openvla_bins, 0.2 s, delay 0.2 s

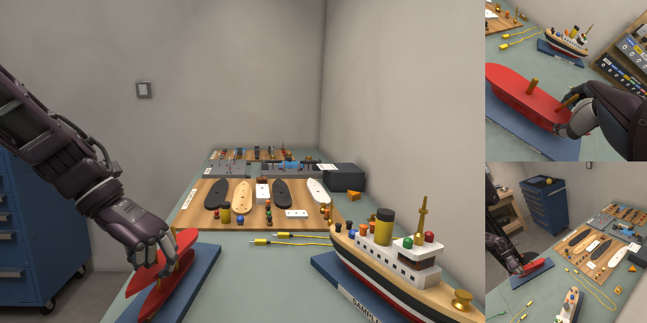R -138 160 435, 4 94 33, 97 4 -24, 32, tips 12 15 104, 20 61 105, 5 59 105, -9 36 47, -18 35 42. Base. Camera 357, -1 -97 -26

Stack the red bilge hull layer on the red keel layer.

128 136 130 139 129 125 55 128 128 128 128 128 128 128 128 128 128 128 128 128 128 128 128 128 128
